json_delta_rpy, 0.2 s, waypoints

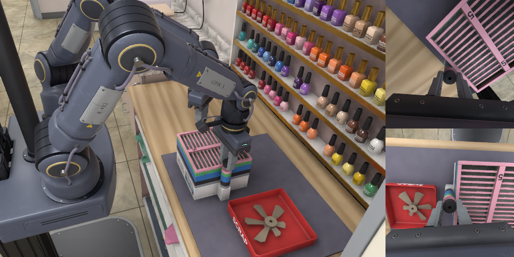R 464 -244 153, -1 1 -100, -12 99 1, 27. L 466 -40 152, 0 0 -100, -73 -68 0, 26. Base. Camera 141 -803 755, 29 74 -61, 94 -34 3

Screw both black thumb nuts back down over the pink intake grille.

{"right": {"position": {"x": -0.3, "y": -1.1, "z": -2.0}, "rotation": {"roll": 0.1, "pitch": 0.0, "yaw": 8.5}, "grip": 0.00}, "left": {"position": {"x": 0.3, "y": -0.6, "z": -1.8}, "rotation": {"roll": 0.4, "pitch": -0.3, "yaw": 8.5}, "grip": 0.00}, "base": {"forward": 0.1, "left": 0.6, "turn_left": 0.0}}
